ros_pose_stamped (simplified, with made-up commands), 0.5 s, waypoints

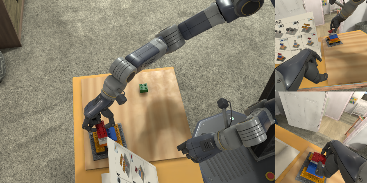R 685 -51 102, 2 36 -93, 99 -15 -4, 17, tips 16 23 107, 17 65 109, 7 44 65, -10 43 57, -22 41 52. L 430 119 119, 0 -42 -91, -100 0 0, 31, tips 15 -15 125, 15 -79 125, 6 -44 74, -10 -40 67, -21 -39 60. Base. Camera 769 516 1103, -21 -55 -81, -93 37 0
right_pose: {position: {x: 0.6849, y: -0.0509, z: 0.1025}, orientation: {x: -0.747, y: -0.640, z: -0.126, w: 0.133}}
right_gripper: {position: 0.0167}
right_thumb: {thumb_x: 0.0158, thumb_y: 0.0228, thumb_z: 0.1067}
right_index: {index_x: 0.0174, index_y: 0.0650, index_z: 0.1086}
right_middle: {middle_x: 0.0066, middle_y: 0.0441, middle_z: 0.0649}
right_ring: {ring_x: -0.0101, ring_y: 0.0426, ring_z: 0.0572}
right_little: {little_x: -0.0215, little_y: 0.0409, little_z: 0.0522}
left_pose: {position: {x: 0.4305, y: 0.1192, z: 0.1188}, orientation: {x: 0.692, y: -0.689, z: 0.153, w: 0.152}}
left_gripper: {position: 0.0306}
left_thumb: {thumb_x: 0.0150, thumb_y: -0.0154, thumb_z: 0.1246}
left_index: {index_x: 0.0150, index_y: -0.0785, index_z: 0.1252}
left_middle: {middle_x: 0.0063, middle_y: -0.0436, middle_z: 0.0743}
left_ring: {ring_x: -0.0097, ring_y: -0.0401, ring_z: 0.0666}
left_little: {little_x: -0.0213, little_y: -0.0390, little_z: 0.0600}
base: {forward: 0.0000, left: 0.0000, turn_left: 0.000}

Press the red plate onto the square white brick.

right_pose: {position: {x: 0.6849, y: -0.0505, z: 0.0951}, orientation: {x: -0.747, y: -0.640, z: -0.125, w: 0.133}}
right_gripper: {position: 0.0016}
right_thumb: {thumb_x: 0.0151, thumb_y: 0.0258, thumb_z: 0.1044}
right_index: {index_x: 0.0185, index_y: 0.0580, index_z: 0.1054}
right_middle: {middle_x: 0.0066, middle_y: 0.0451, middle_z: 0.0639}
right_ring: {ring_x: -0.0102, ring_y: 0.0429, ring_z: 0.0571}
right_little: {little_x: -0.0212, little_y: 0.0409, little_z: 0.0521}
left_pose: {position: {x: 0.4306, y: 0.1194, z: 0.1187}, orientation: {x: 0.692, y: -0.689, z: 0.153, w: 0.152}}
left_gripper: {position: 0.0304}
left_thumb: {thumb_x: 0.0149, thumb_y: -0.0153, thumb_z: 0.1246}
left_middle: {middle_x: 0.0063, middle_y: -0.0434, middle_z: 0.0748}
left_ring: {ring_x: -0.0097, ring_y: -0.0401, ring_z: 0.0668}
left_little: {little_x: -0.0210, little_y: -0.0388, little_z: 0.0603}
base: {forward: -0.0001, left: -0.0001, turn_left: 0.000}
